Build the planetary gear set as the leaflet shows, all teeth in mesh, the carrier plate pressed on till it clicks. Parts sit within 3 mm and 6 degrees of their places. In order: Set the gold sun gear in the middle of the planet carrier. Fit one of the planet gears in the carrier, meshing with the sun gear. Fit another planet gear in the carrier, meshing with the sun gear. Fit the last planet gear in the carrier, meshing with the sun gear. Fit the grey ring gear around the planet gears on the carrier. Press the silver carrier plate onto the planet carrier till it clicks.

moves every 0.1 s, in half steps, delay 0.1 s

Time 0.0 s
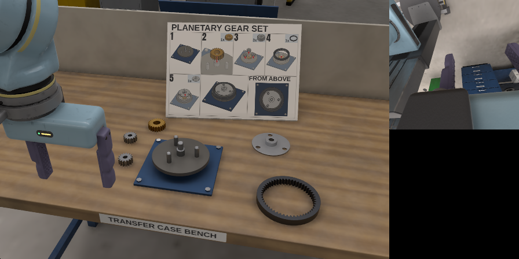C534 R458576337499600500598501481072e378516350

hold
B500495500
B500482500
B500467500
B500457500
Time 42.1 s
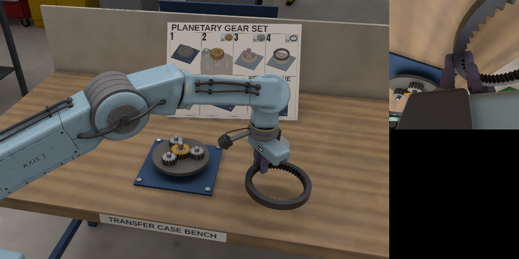C534 R540645426499600501546501411014e468581391

R465466529498536499500e475462514
R462474530498534499500
R460480534496534500500
R459484537496536500500
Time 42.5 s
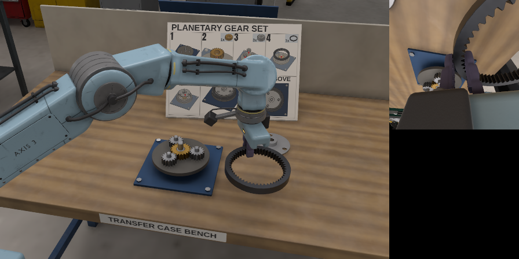C534 R533638433500600502520502402014e462572394

R459488537496536500500
R459490535497534501500
R458494535497534501500
R458496535497536501500
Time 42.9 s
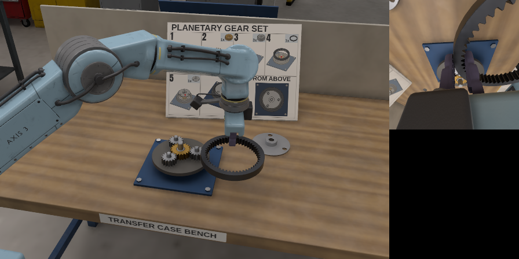C534 R524636441500600501492501400014e456567399

R457494536497536501500
R457494536497536501500
R457496536495536502500
R460496534495534502500
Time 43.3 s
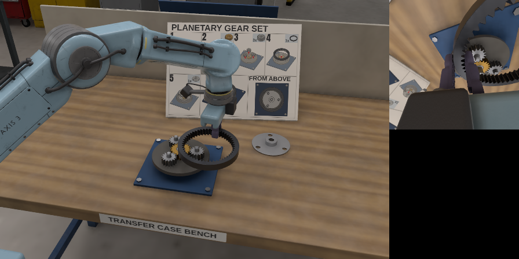C534 R515636450501600502465502406014e449564404

R463496533496532503500
R466496527497526501500
R471496521496520503500
R481496515496514503500
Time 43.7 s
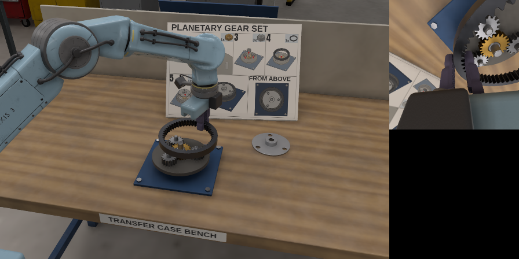C534 R507636457501600501444501417014e443562410

R489496508496508503500
hold
R496496498498502504500
hold
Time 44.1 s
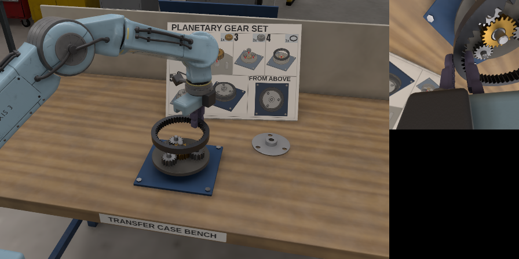C534 R505636459501600500437500422014e441563412

R499496497496500503500
hold
hold
hold
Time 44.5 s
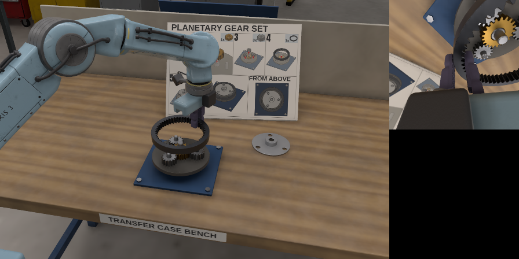C534 R505636459500600500437500422014e442563412

hold
hold
R496496495
hold
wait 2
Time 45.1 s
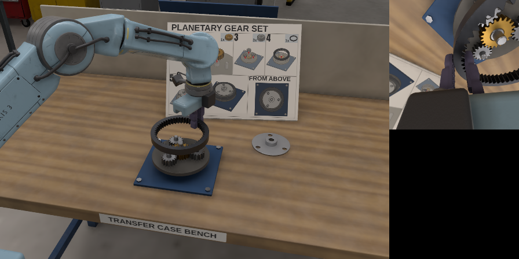C534 R504637459500600500437500422014e441562412

R499510497496500503500
R499524497494500504500
R499530497492498503500
R496528498
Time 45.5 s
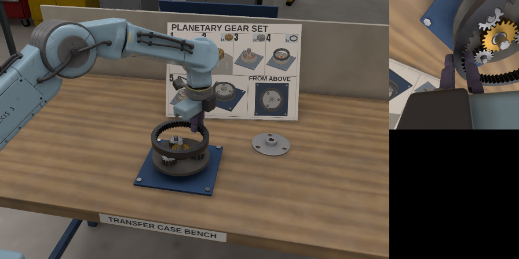C534 R504641459500600498437498422014e442564412

R497522496
R499518497
R498514499
R496512498
